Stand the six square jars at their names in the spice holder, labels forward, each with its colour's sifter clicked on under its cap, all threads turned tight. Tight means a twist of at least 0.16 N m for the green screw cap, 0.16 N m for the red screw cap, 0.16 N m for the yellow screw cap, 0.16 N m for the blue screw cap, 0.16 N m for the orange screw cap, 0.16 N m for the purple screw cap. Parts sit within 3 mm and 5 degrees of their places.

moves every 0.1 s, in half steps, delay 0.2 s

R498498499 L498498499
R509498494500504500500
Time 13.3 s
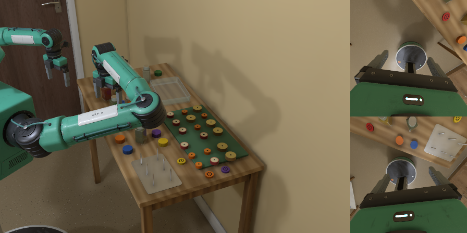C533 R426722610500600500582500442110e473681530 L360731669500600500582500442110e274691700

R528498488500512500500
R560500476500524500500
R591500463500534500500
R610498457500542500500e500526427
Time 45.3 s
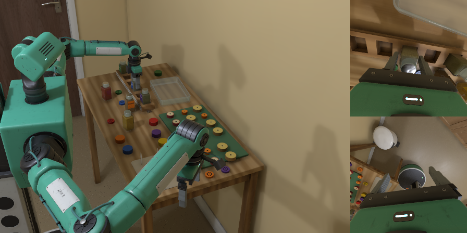C533 R508721479500600501464501407110e449692410 L441773743500600500542500409056e353710713

L483406483502484501507
L453434455502452501500
L430468425500420500500
L436488410498406499500
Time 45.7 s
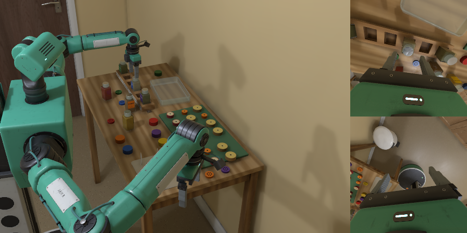C533 R508721479500600501464501407110e449692410 L436756738500600501558501418063e347707712

L458498403497402501500e451486486
L487502399499400502500
L512504399499402502500
L530508404498410499500
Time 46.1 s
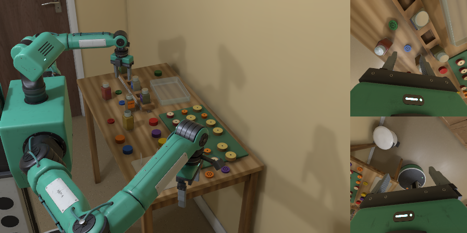C533 R507721479500600501464501407110e449692410 L427755718500600501598501478063e335703708

L542510415498420499500
L536512440498444499500
L524512465498470499500
L509506484500486500500
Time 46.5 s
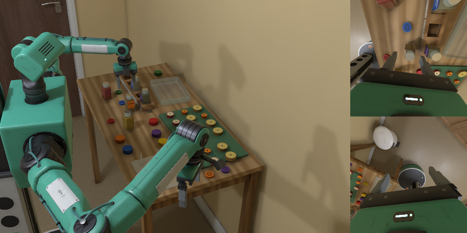C533 R508722479500600501464501407110e449692410 L436757700500600500593500538063e343705711

L502502494
hold
hold
hold
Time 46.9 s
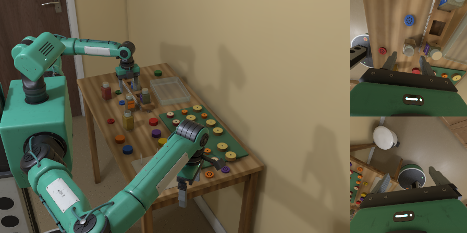C533 R507721479500600501464501407110e449692410 L437758698499600500591501541063e345706711

hold
L496514502500498500500
L497532505500494500500
L498542503
L497540501
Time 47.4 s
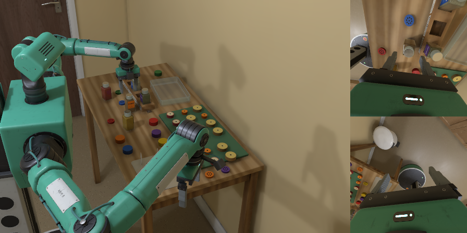C533 R507721479500600501464501407110e449692410 L437762699499600500590501543063e345706711

L498524499
hold
hold
hold
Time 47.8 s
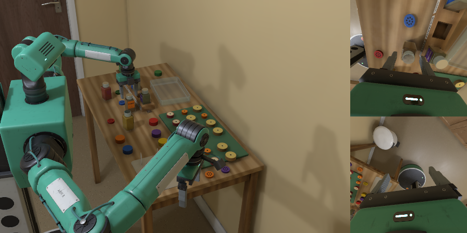C533 R507721479500600501464501407110e449692410 L437768699499600500590501544063e345706711

L498528499
L498554499
L498548499
L498528499498500499500
L496510499
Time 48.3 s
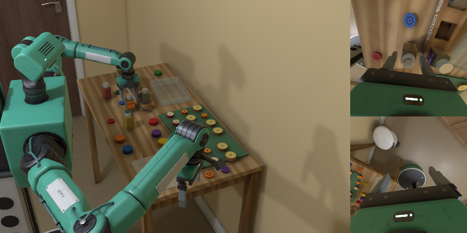C533 R508721479500600501464501407110e449692410 L437776699499600500590501543063e346707712

hold
L498498499
L500498500500500500468
hold
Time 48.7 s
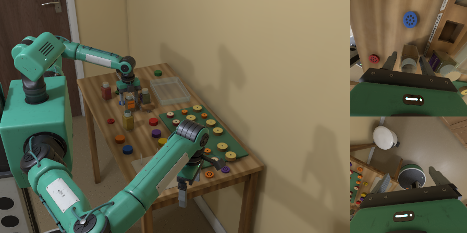C533 R507721479500600501464501407110e449692410 L436778699500600499590501543063e346707712

L498498499
hold
hold
hold
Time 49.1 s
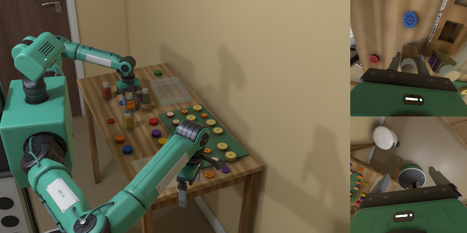C533 R507721479500600501464501407110e449692410 L437778699499600499590501543043e346707712

L498480499
L497456501500502500500
L494424508501508498500
L490398515500516500500
L483388532500532500500
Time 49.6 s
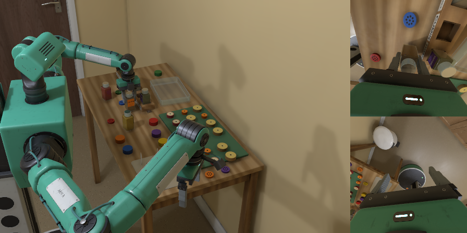C533 R508721479500600501464501407110e449692410 L436769700500600500591500541043e344706711

L478396550502550501500
L480422564500568500500e488502499
L488448570500582500500
L504470564500590500500
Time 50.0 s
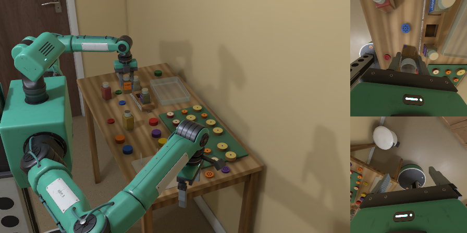C533 R507721479500600501464501407110e449692410 L432749708500600500599500513043e340704710

L522484556502592501500
L543494547503590499500
L560504536501588498500
L566536524500578500500
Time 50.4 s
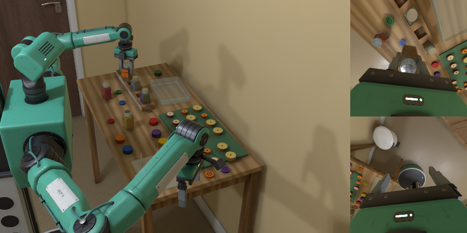C533 R507721479500600501464501407110e449692410 L435743722499600499585500448043e346706712

L561568513500564500500
L541584507501540498500
L519584501501518498500
L504564498501506498500
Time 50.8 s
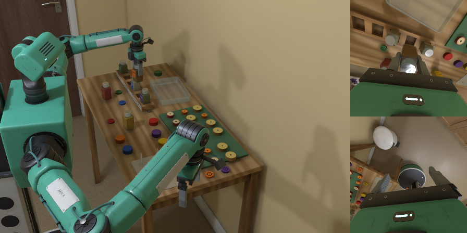C533 R508721479500600501464501407110e449692410 L449753727499600499546499411043e358711713

L498538496
L499514497
L499502497
hold
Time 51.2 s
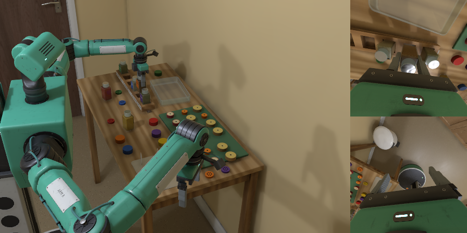C533 R507721479500600501464501407110e449692410 L450766727500600499542500409043e358712713

hold
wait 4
L498498499500502500500
hold
L492502497
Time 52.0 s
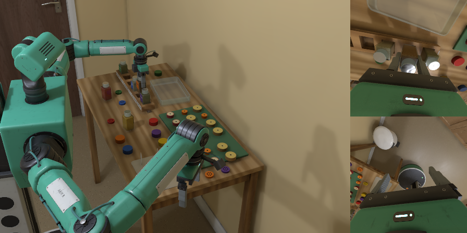C533 R507721479500600501464501407110e449692410 L450766727500600499542500409043e358712713

L486508493
L487512494
L495516497
L499522497
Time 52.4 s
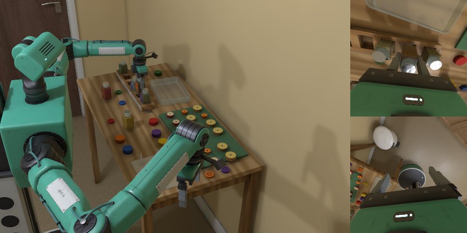C533 R507721479500600501464501407110e449692410 L448768727500600500541500409043e356712713

L499526497
L498524499
L496520499
L497510498
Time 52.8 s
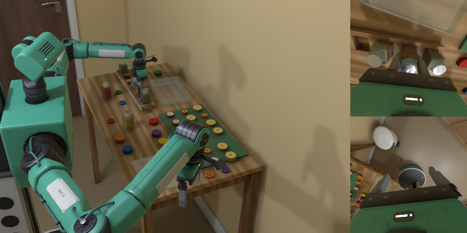C533 R508721479500600501464501407110e449692410 L449774726500600499541500409043e357712713

hold
hold
L498500499500500500513
hold
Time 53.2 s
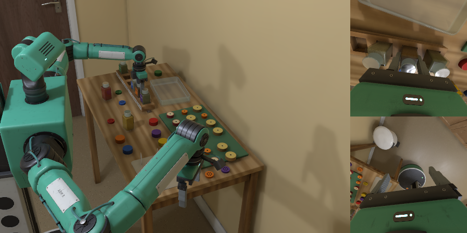C533 R508721479500600501464501407110e449692410 L448776726500600500542500409043e357713713

hold
hold
L498496499
hold
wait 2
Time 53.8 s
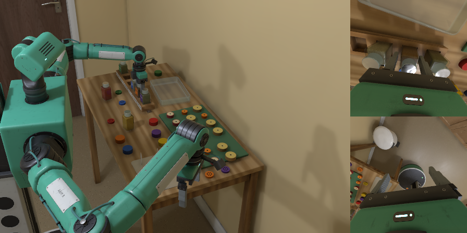C533 R507721479500600501464501407110e449692410 L448776726500600500542500409056e357713713

L498464499
L498428499
L499414497500502500500
L498418492500510500507
L492440465500542500500
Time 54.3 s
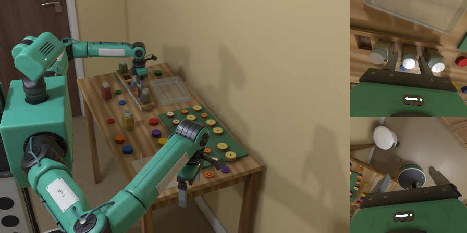C533 R507721479500600501464501407110e449692410 L448766726500600500541500409056e356711713

L489464439500576500500
L486484425500590500500
L486494422500592500500
L486498422500592500500
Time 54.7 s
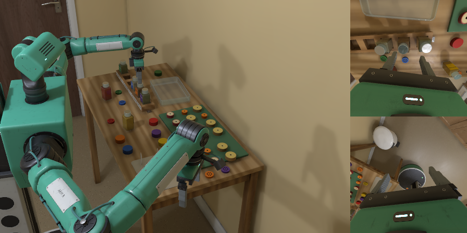C533 R507721479500600501464501407110e449692410 L447755717500600500502500400063e354710713

L487498423499592502500
L486498425497594501500
L486500425498594499500
L486500425498592499500
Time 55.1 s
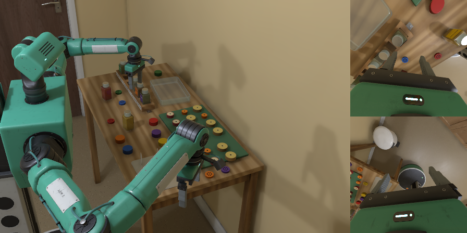C533 R507721479500600501464501407110e449692410 L445754700500600500436500423063e353709713

L487498423500592500500
L487498423500594500500
L485500424497592501500e522504503
L485502424497592501500e524502504
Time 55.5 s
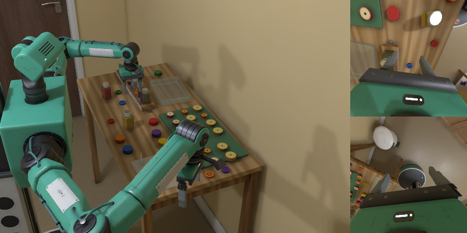C533 R507721479500600501464501407110e449692410 L442755683500600500401500484063e355711713

L485504427498590499500e529508503
L488506433500584500500e534510504
L489508442500572500500e533510501
L491510460498550499500
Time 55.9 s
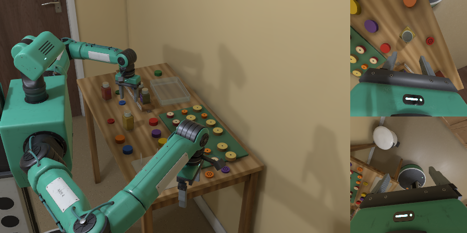C533 R507722479500600501464501407110e449692410 L439756665500600500419500558063e361712714

L494510477498530499500
L495506489
hold
L498500499500500500500
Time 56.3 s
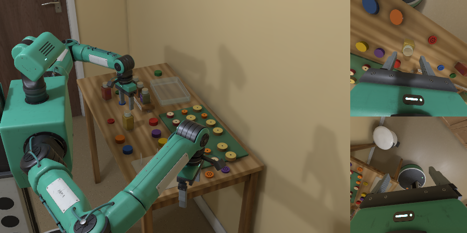C533 R507721479500600501464501407110e449692410 L439758659500600500437500578063e364713714

hold
L500500500500502500500
L499514502500508500500
L499532502500514500500
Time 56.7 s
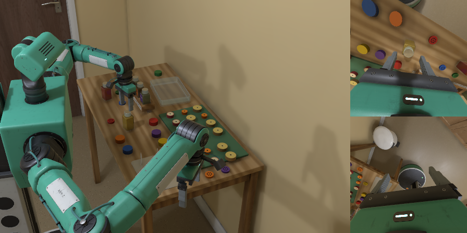C533 R508721479500600501464501407110e449692410 L439758659500600500438500578063e364713714

L499540502500512500500
L500540500
L498524499
hold
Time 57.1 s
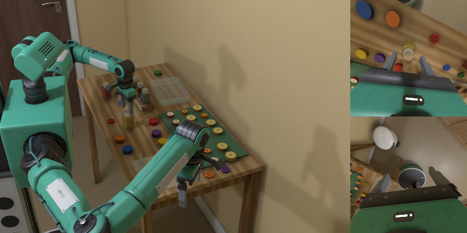C533 R508721479500600501464501407110e449692410 L439765659499600500444500583063e364714714

L497498501
hold
hold
hold
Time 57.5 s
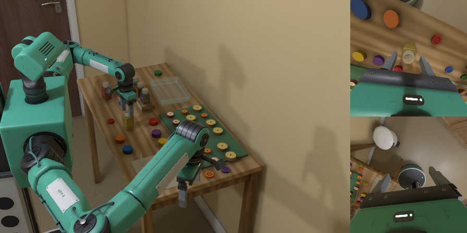C533 R507721479500600501464501407110e449692410 L439768659500600500444500583063e364715714

hold
L499498502
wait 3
L497478501
L497456501
L498454499
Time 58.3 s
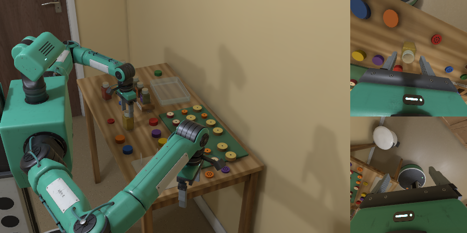C533 R508721479500600501464501407110e449692410 L439767659499600500444500583063e364714714

L498464499
L498480499
hold
hold
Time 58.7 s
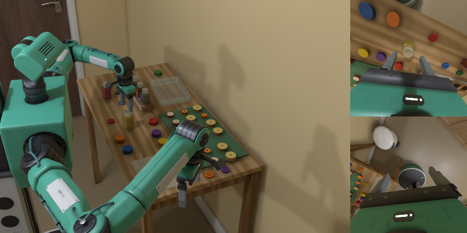C533 R507721479500600501464501407110e449692410 L439758659500600500443500582063e364713714

hold
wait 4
L499516502
L499534502
L498540499
